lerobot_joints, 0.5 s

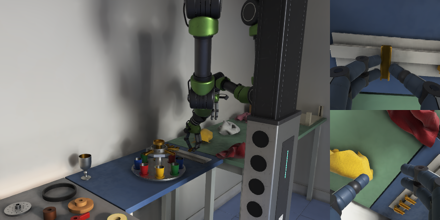R joints 21 -15 118 -20 -67 -150, 390 -377 1003, 0 0 -100, -65 76 0, 47, tips 0 -33 146, 12 31 147, -12 31 147. L joints -59 14 62 -40 -58 -106, 382 -166 859, 0 0 -100, 100 -2 0, 10, tips 0 14 144, 12 -13 147, -12 -12 146. Torso joints 819. Base. Camera -530 1118 1410, 64 -74 -21, -75 -66 1
{"right_j1.pos": 21.0, "right_j2.pos": -15.1, "right_j3.pos": 117.7, "right_j4.pos": -19.6, "right_j5.pos": -67.4, "right_j6.pos": -149.6, "right_grip.pos": 37, "right_thumb_x.pos": 0.0, "right_thumb_y.pos": -32.7, "right_thumb_z.pos": 145.8, "right_index_x.pos": 11.5, "right_index_y.pos": 31.5, "right_index_z.pos": 146.6, "right_middle_x.pos": -11.5, "right_middle_y.pos": 31.2, "right_middle_z.pos": 147.0, "left_j1.pos": -59.1, "left_j2.pos": 13.8, "left_j3.pos": 61.6, "left_j4.pos": -39.8, "left_j5.pos": -58.2, "left_j6.pos": -105.5, "left_grip.pos": 8, "left_thumb_x.pos": 0.0, "left_thumb_y.pos": 14.3, "left_thumb_z.pos": 144.4, "left_index_x.pos": 11.5, "left_index_y.pos": -13.5, "left_index_z.pos": 146.5, "left_middle_x.pos": -11.5, "left_middle_y.pos": -12.4, "left_middle_z.pos": 146.3, "t1.pos": 819.2, "forward.pos": 0.0, "left.pos": 0.0, "turn_left.pos": 0.0}

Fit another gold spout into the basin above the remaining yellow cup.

{"right_j1.pos": 21.0, "right_j2.pos": -15.1, "right_j3.pos": 117.6, "right_j4.pos": -19.7, "right_j5.pos": -67.4, "right_j6.pos": -149.5, "right_grip.pos": 37, "right_thumb_x.pos": 0.0, "right_thumb_y.pos": -32.8, "right_thumb_z.pos": 145.8, "right_index_x.pos": 11.5, "right_index_y.pos": 31.9, "right_index_z.pos": 146.6, "right_middle_x.pos": -11.5, "right_middle_y.pos": 31.3, "right_middle_z.pos": 147.0, "left_j1.pos": -60.6, "left_j2.pos": 0.1, "left_j3.pos": 94.0, "left_j4.pos": -37.3, "left_j5.pos": -80.3, "left_j6.pos": -108.2, "left_grip.pos": 0, "left_thumb_x.pos": 0.0, "left_thumb_y.pos": 5.1, "left_thumb_z.pos": 140.6, "left_index_x.pos": 11.5, "left_index_y.pos": -6.1, "left_index_z.pos": 143.5, "left_middle_x.pos": -11.5, "left_middle_y.pos": -4.3, "left_middle_z.pos": 143.3, "t1.pos": 819.3, "forward.pos": 0.0, "left.pos": 0.0, "turn_left.pos": 0.0}
